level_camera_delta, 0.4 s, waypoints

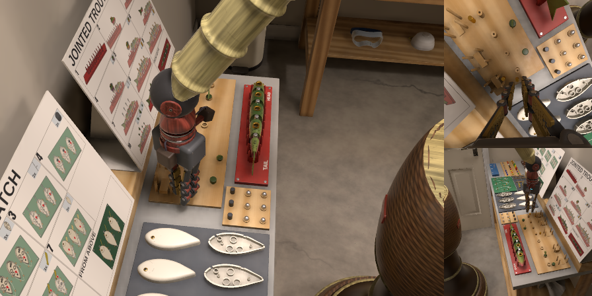R -63 801 574, 1 100 1, 81 0 -58, 17. Base. Camera 852, 2 76 65, 100 -2 0

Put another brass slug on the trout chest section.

R499501502500500500500 B500500500
